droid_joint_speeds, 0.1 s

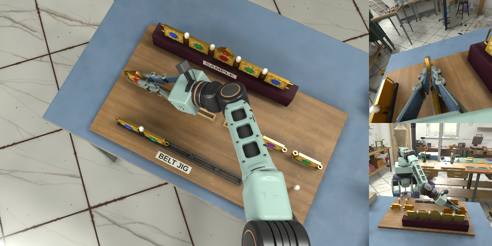R joints -5 80 11 45 63 46 72, 768 335 64, 29 80 -53, 94 -34 -1, 7. Torso joints 436. Base. Camera 408 189 1039, 25 3 -97, 12 -99 0

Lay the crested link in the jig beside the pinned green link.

[0.01, -0.13, 0.00, 0.11, 0.00, 0.00, 0.02, 1.00, 0.000, 0.000, 0.000, 0.00]
